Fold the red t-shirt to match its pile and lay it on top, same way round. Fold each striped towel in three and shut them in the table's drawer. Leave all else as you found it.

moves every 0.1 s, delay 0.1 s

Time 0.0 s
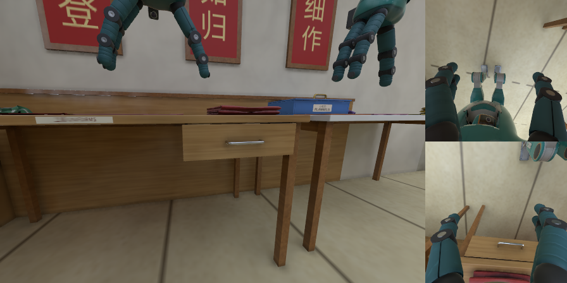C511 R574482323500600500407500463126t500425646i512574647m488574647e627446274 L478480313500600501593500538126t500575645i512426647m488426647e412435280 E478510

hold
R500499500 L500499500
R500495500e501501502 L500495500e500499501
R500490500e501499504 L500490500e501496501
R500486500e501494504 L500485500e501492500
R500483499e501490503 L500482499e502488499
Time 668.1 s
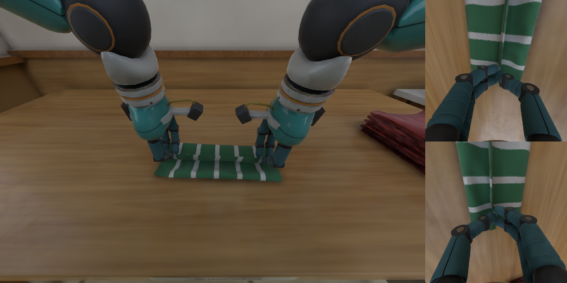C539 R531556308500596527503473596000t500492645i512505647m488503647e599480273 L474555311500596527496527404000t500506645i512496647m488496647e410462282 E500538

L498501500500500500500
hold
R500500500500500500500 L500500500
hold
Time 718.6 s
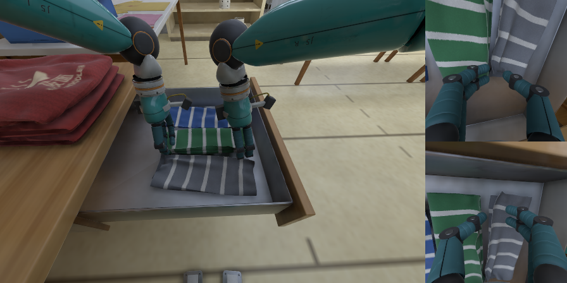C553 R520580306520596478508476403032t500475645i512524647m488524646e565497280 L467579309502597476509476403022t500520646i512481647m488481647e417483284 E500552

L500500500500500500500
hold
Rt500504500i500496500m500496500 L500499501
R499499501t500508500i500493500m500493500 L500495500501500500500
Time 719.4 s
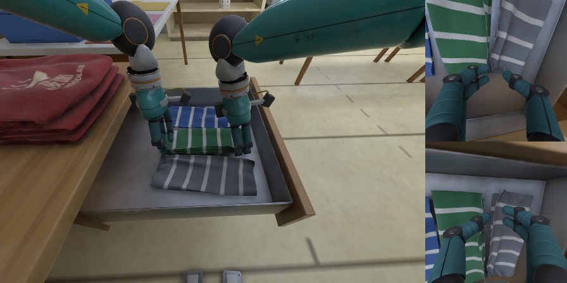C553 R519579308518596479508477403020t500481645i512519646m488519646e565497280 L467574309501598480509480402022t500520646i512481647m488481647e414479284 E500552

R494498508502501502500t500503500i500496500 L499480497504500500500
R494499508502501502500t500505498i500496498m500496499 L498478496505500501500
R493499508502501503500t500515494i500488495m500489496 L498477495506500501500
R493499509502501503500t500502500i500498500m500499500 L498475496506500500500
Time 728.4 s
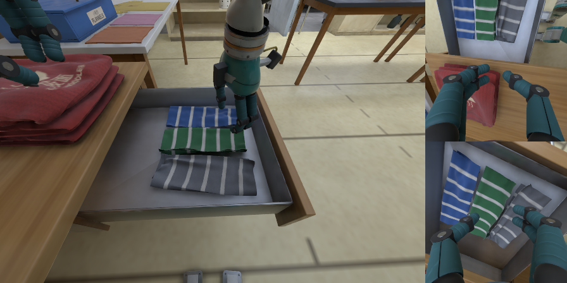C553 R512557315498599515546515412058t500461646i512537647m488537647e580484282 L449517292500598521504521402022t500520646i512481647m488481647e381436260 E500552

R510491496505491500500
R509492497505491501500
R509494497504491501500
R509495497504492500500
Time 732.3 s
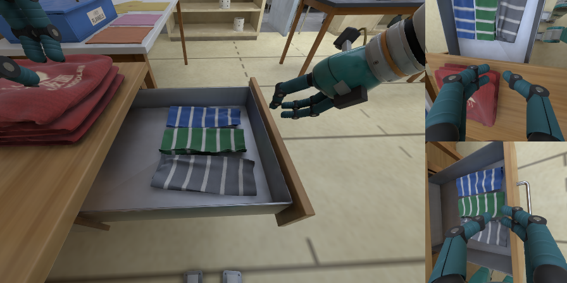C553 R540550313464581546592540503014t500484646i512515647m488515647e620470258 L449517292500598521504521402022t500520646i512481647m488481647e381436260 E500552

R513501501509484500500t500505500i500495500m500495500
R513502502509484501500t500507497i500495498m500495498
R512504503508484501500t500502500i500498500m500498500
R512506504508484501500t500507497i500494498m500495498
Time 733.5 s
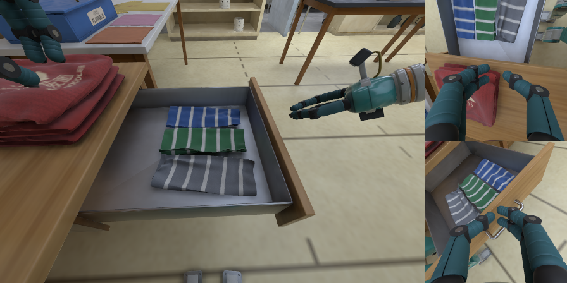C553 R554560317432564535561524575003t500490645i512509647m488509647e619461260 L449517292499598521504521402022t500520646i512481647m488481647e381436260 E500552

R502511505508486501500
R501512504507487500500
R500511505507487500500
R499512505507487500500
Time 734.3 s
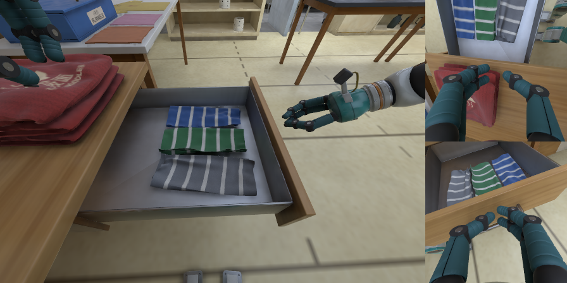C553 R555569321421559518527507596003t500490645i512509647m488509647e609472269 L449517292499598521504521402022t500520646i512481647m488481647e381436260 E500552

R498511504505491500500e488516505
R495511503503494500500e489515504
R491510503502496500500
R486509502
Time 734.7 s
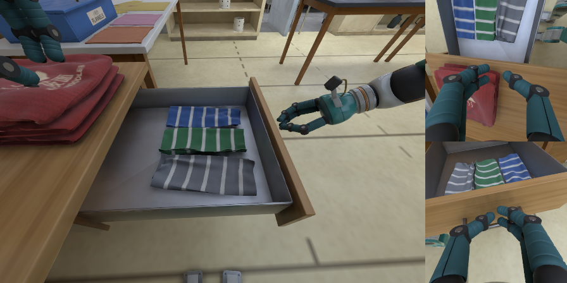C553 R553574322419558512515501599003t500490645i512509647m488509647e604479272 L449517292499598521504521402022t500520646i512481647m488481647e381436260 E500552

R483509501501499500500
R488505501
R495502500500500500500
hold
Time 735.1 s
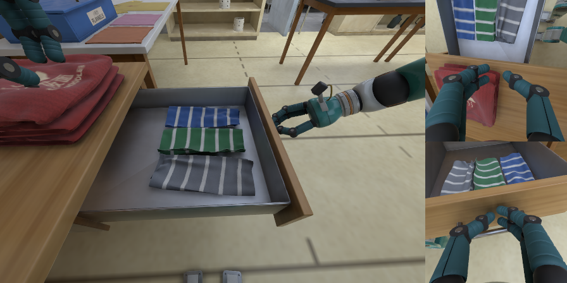C553 R548577323419557511514499599002t500490645i512509646m488509647e600482273 L449517292499598521504521402022t500520646i512481647m488481647e381436260 E500552

Ri500501501
R498500500
R496500500
R494499499i500502501
R491499499
R489500500
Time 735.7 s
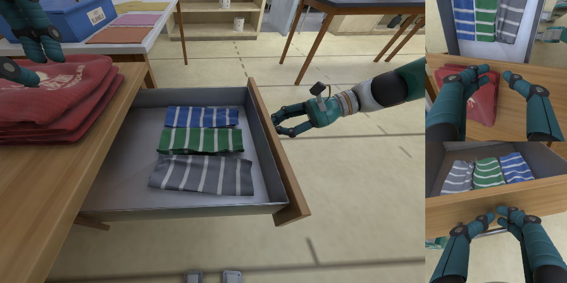C553 R547577323419558511514500599002t500489645i512509647m488509647e600482273 L449517292499598521504521402022t500520646i512481647m488481647e381436260 E500552

R487500500e492497506
R486500499e491496507
R483500499
R481500499
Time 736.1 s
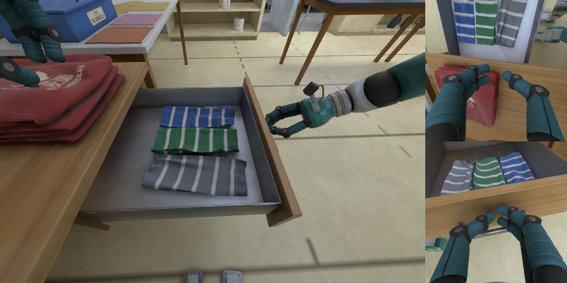C553 R543577323419557512514500599003t500489645i512509646m488509647e598481275 L449517292499598521504521402022t500520646i512481647m488481647e381436260 E500552

R480499499i500502501
R479499498
R477499498
R475500498
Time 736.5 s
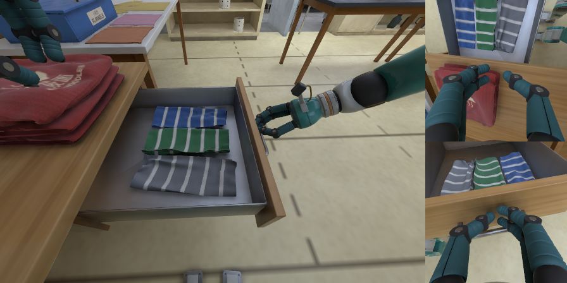C553 R535577322419558512514500599003t500489645i512510647m488509647e595481277 L449517292499598521504521402022t500520646i512481647m488481647e381436260 E500552

R474500499
R473499498
R472499498
R471500498i500499500
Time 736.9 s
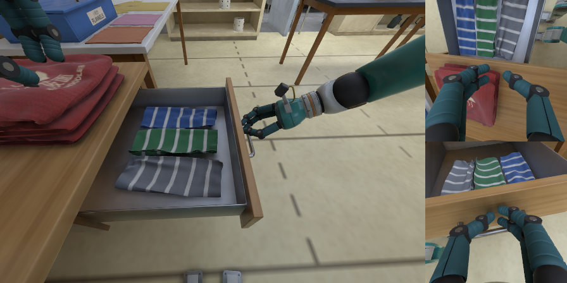C553 R525577322419557512514500599003t500489645i512511647m488509647e592481278 L449517292499598521504521402022t500520646i512481647m488481647e381436260 E500552

R470500498
R469499498
R469499498
R468500497
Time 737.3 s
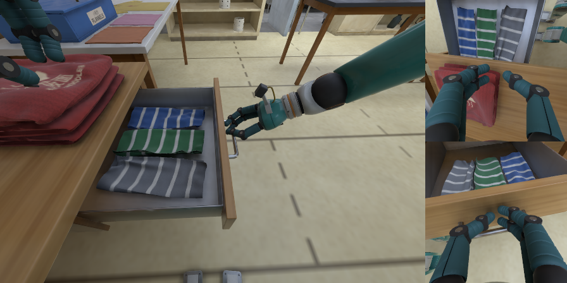C553 R513577322419557512514500599003t500489645i512511647m488509647e586482280 L449517292499598521504521402022t500520646i512481647m488481647e381436260 E500552

R468500497i500498499
R468499497
R469499498
R468499498
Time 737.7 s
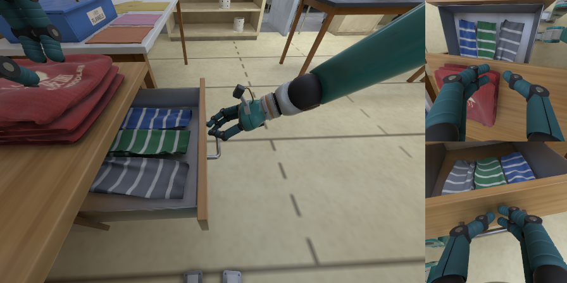C553 R500577321419557512514500599003t500489645i512511647m488509647e580484282 L449517292499598521504521402022t500520646i512481647m488481647e381436260 E500552

R469500498i500498500
R469500497
R470499497i500498500
R470499497
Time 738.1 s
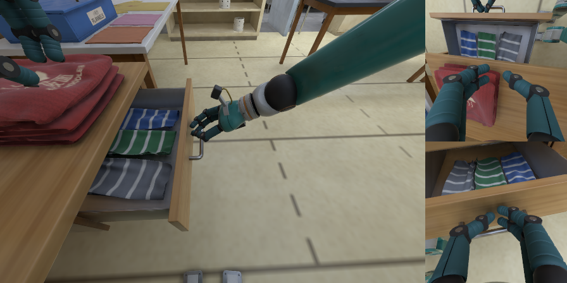C553 R488577321419557512514500599003t500489645i512510647m488509647e572486283 L449517292499598521504521402022t500520646i512481647m488481647e381436260 E500552

R471499498
R472499498
R474500498
R475500498
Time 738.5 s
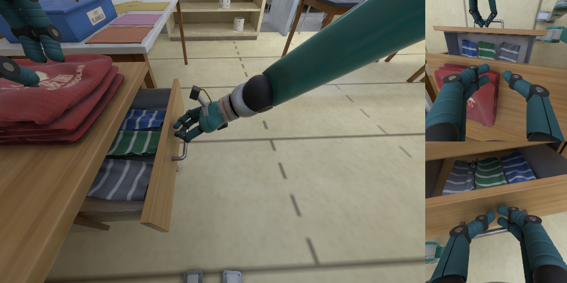C553 R476577320419557512514500599003t500489645i512510647m488509647e564488284 L449517292499598521504521402022t500520646i512481647m488481647e381436260 E500552

R476500498
R478500498
R480500498
R481500498
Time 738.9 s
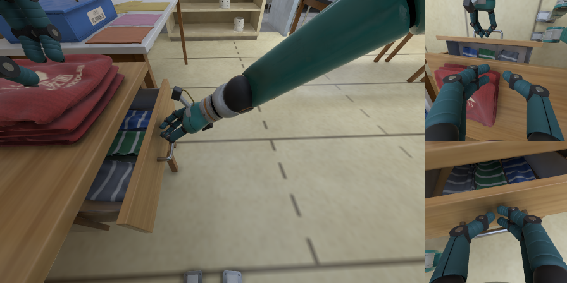C553 R467577320419557512514500599003t500489645i512509647m488509647e556489284 L449517292499598521504521402022t500520646i512481647m488481647e381436260 E500552

R483500498
R485500498
R487500499
R488500499
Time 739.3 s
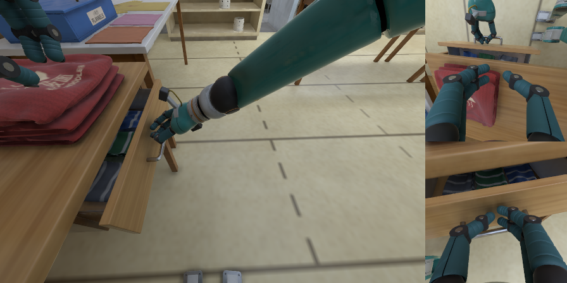C553 R460577320419557512514500599003t500489645i512509647m488509647e550490283 L449517292499598521504521402022t500520646i512481647m488481647e381436260 E500552

R490500499
R492500499
R495500500
hold
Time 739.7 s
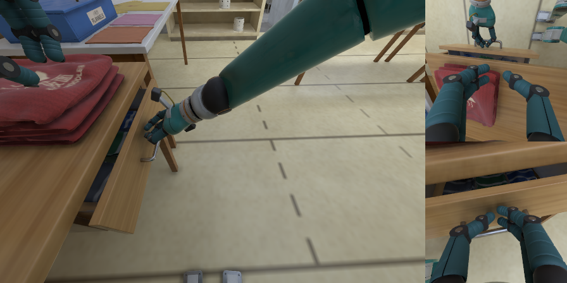C553 R456577319419557512514500599002t500489645i512509646m488509647e547490282 L449517292499598521504521402022t500520646i512481647m488481647e381436260 E500552

hold
R498499499
R497499499
R495499499i500501500
R494499499
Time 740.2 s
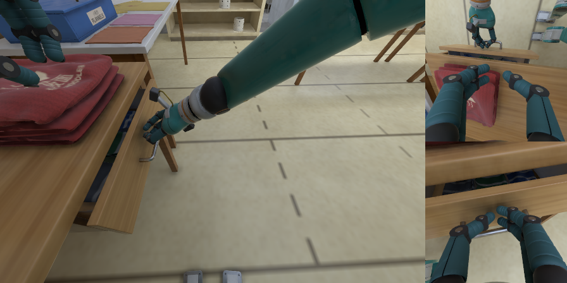C553 R456577319419557512514500599002t500489645i512509646m488509647e546490282 L449517292499598521504521402022t500520646i512481647m488481647e381436260 E500552

R493499499
R493499500
R494499500
R494500500
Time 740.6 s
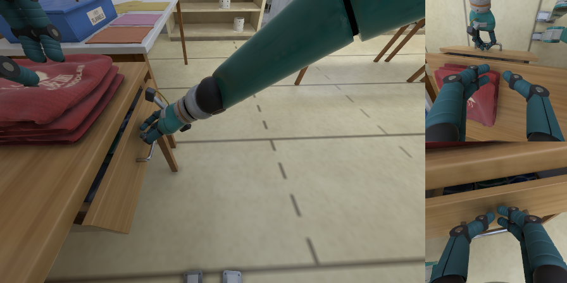C553 R453577319419557512514500599003t500489645i512509646m488509647e544491282 L449517292499598521504521402022t500520646i512481647m488481647e381436260 E500552

R494500500i500500501
R494500499
R495500500500500499500
R495500500i500501501
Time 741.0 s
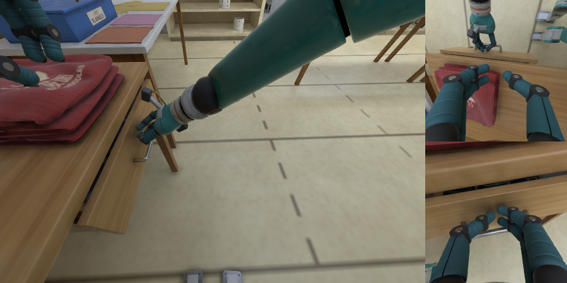C553 R451577319419557512514500599003t500489645i512509647m488509647e542491281 L449517292499598521504521402022t500520646i512481647m488481647e381436260 E500552

R494500500
R494500499
R494500499
R494500500
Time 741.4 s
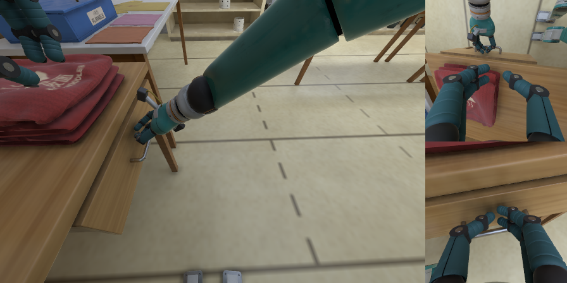C553 R449577319419557512514500599002t500489645i512509647m488509647e540491281 L449517292499598521504521402022t500520646i512481647m488481647e381436260 E500552

R494500500
R494500500
R494500500i500502500
R495500500
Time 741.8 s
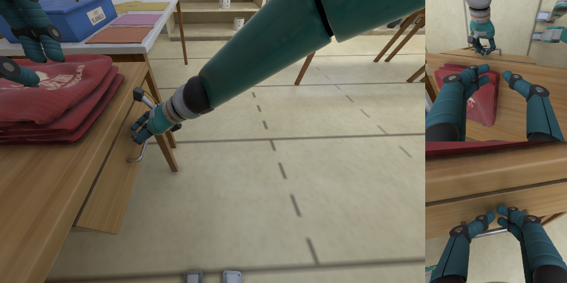C553 R447576319419557512514500599002t500489645i512509647m488509647e538491280 L449517292499598521504521402022t500520646i512481647m488481647e381436260 E500552

R495500500
R495500500
R494500499
R492500498
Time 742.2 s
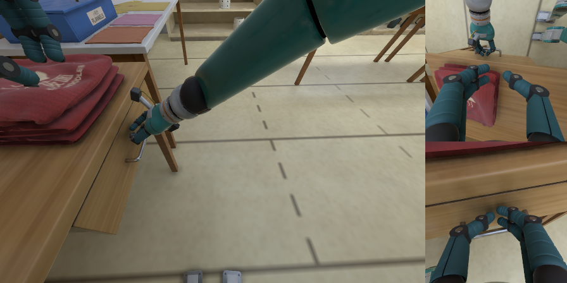C553 R446577319419558512514500599002t500489645i512508645m488509647e536491280 L449517292499598521504521402022t500520646i512481647m488481647e381436260 E500552

R500500500500500500500i500503502
Ri500504503
hold
Ri500501501
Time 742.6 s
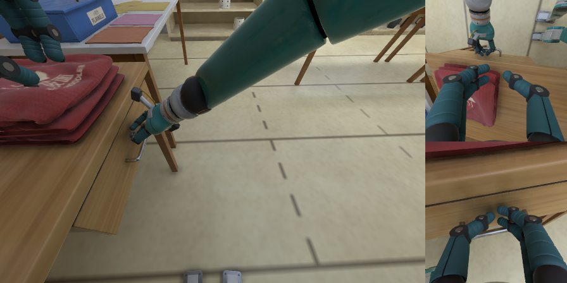C553 R446577320419558512515500599003t500489645i512510646m488509647e536491280 L449517292500598521504521402022t500520646i512481647m488481647e381436260 E500552

hold
hold
R505496500t500497500i500504501m500503500 L500498500t500502500i500498500m500498500
R512493500t500489500i500514501m500511500 L501496500t500510500i500490500m500490500
R518492501t500481500i500520500m500519500 L502495500501500500500t500519500i500481500m500481500
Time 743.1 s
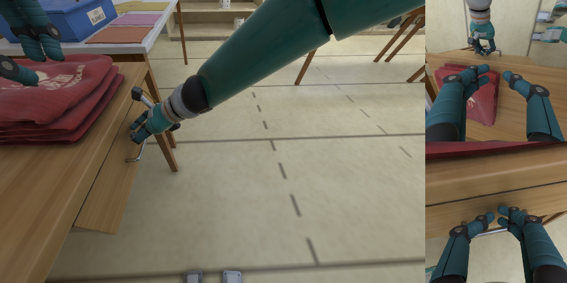C553 R448576319419558512515500599006t500488645i512512647m488510647e538491280 L449516292500598521504521402024t500521646i512480647m488480647e381436260 E500552

R519493500t500475500i500524499m500523500 L503497500t500525500i500475500m500475500
R522492500500499500500t500473500i500526499m500527500 L503497500t500525500i500474500m500474500
R523492498t500473500i500526500m500528500 L503497501m500482499
R524491498500501500500i500519500 L503496501
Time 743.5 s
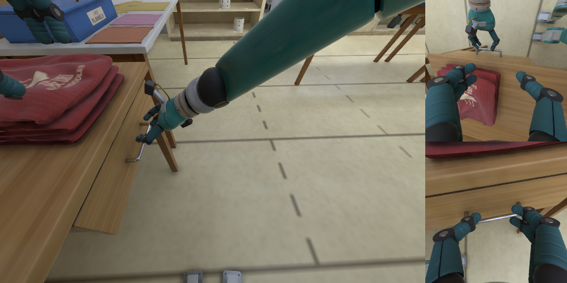C553 R456572319419558512514499599060t500460646i512538647m488536647e547487284 L450515292500598522504522403077t500548646i512453647m488453648e381435260 E500552

R525491497499502499500 L503496500t500504499
R527488496499503499500i500504499m500505499 L503496500
R527486496500505499500 L504496500
R528487494499506498500 L504496500
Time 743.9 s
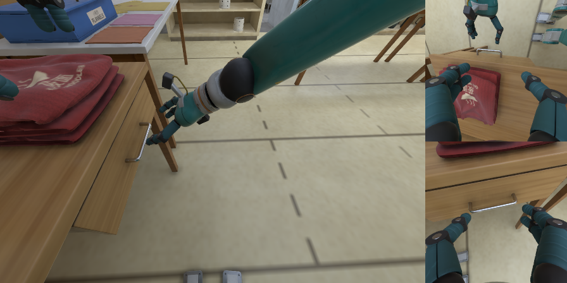C553 R468568318421559515518499598089t500446646i512553647m488552647e561483286 L451513292500597522504522403090t500554645i512447647m488447646e382434261 E500552

R529486494499506498500 L504496500
R529484493499506498500 L504496500
R530484492499506498500 L504496500
R530483492500507498500 L504495500
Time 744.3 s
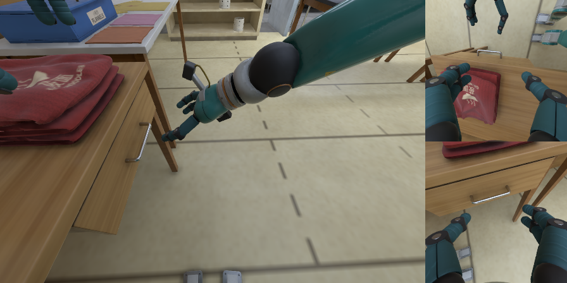C553 R480561315424562522528500596090t500446646i512553646m488553647e579482283 L453511292500598522504522403090t500554645i512447647m488447646e384433262 E500552

R530484492500507498500 L504495500
R530484492499507498500e534495485 L504495500
R530483492499507498500e531491486 L504495501
R529483492499508498500 L503496501
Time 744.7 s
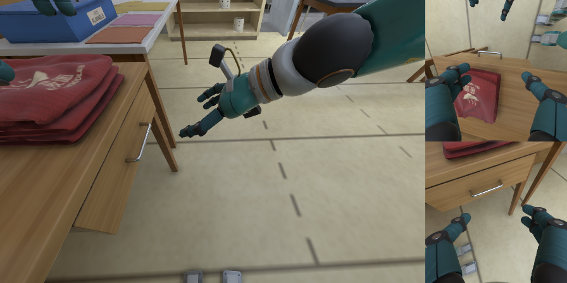C553 R494554311429564530538499592090t500446646i512553646m488553647e596482276 L455509292500597522504522403090t500554645i512447647m488447646e385432263 E500552

R529485491498509498500 L504496500
R529484492498509498500 L504495500
R528485492498509497500 L504496500
R527485492498509497500 L503496500
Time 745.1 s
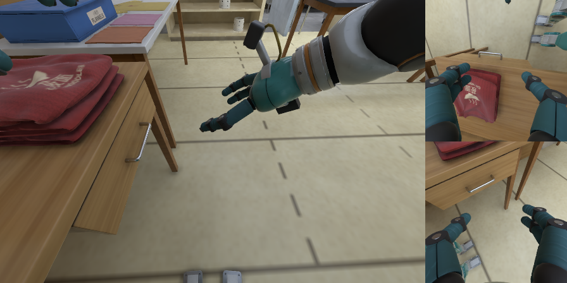C553 R507547308436567537550500587090t500446646i512553646m488553647e608479268 L456507292500598522504522403090t500554645i512447647m488447646e386431264 E500552

R525485492498508497500 L503496500
R524486492498508498500 L503496500
R523487492498508498500e515486487 L503496500
R522488493498507498500 L503497500
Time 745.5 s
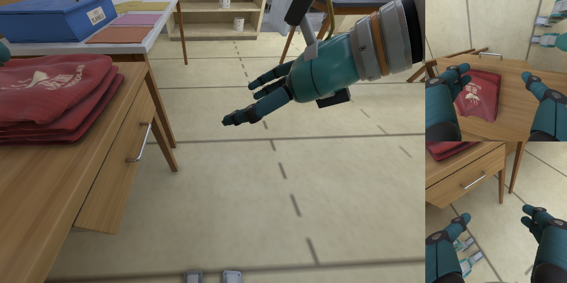C553 R518541304444571543561500579090t500446646i512553646m488553647e617475261 L458505292500598522504522403090t500554645i512447647m488447646e387430264 E500552

R520488494499507498500 L503497501
R518489493499506498500 L503497501
R517490494499505498500 L503497500
R515491495499505498500 L502498500
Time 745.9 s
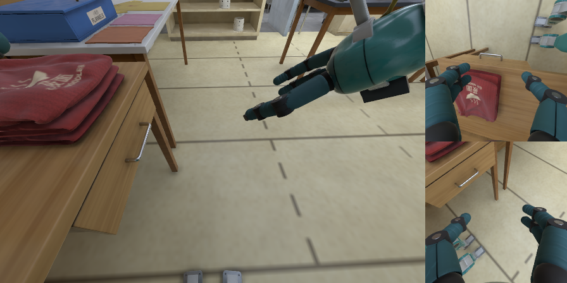C553 R526536301450573547568500573090t500446646i512553646m488553647e622469256 L459504292500598522504522403090t500554645i512447647m488447646e388429265 E500552

R512493495499505499500 L501498500
R507496497 L501499500
hold
hold
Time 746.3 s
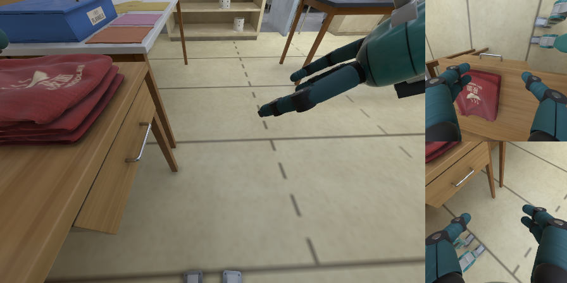C553 R531533299453574549572500569090t500446646i512553646m488553647e625466252 L460503292500598522504522403090t500554645i512447647m488447646e389429265 E500552

R500500500
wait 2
L500499501
L500498502
hold
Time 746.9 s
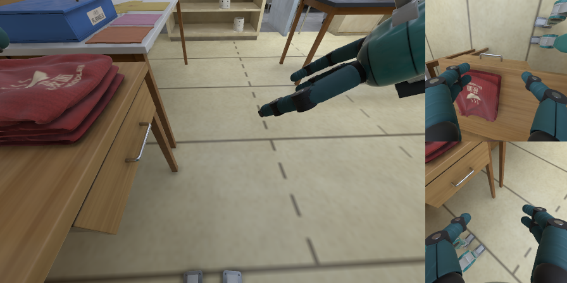C553 R531533299453574549572500570090t500446646i512553646m488553647e625466252 L460503292500598522504522403090t500554645i512447647m488447646e389429265 E500552

hold
hold
hold
hold
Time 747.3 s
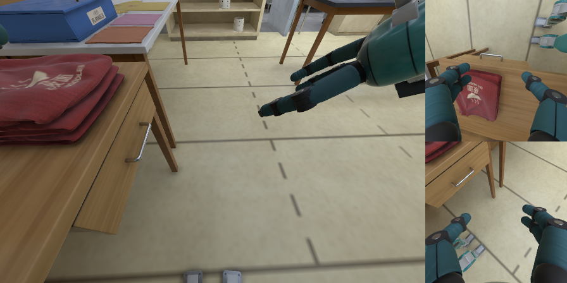C553 R531533299453574549572500570090t500446646i512553646m488553647e625466252 L460503293500598522504522403090t500554645i512447647m488447646e389429265 E500552

hold
hold
hold
hold
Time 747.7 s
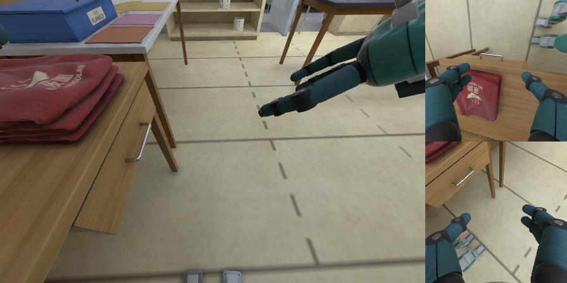C553 R531533299453574549572500570090t500446646i512553646m488553647e625466252 L460503293500598522504522403090t500554645i512447647m488447646e389429265 E500552

done
